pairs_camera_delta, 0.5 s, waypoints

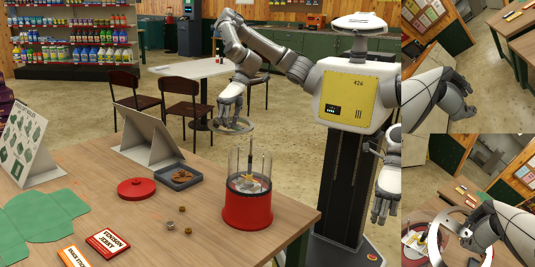R 109 -39 1250, 0 93 37, -74 25 -63, 22, tips 15 31 134, 25 69 135, 7 69 135, -11 47 60. L 514 237 991, 1 93 37, 50 -32 81, 30, tips 15 -27 134, 25 -73 135, 7 -74 135, -11 -44 71. Base. Camera 794, 0 -93 -37

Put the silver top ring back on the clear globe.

R: position x=+70 y=+19 z=-50 rotation rx=+0.1 ry=-0.4 rz=-0.2 grip=-15 thumb thumb_x=+1 thumb_y=+27 thumb_z=-10 index index_x=-2 index_y=-14 index_z=-4 middle middle_x=-1 middle_y=-14 middle_z=-6 ring ring_x=+0 ring_y=-1 ring_z=+0 | L: position x=+0 y=+0 z=+1 grip=+1 thumb thumb_x=+0 thumb_y=+1 thumb_z=-1 index index_x=+1 index_y=+1 index_z=+0 middle middle_x=+0 middle_y=+0 middle_z=+0 ring ring_x=+0 ring_y=+0 ring_z=+0
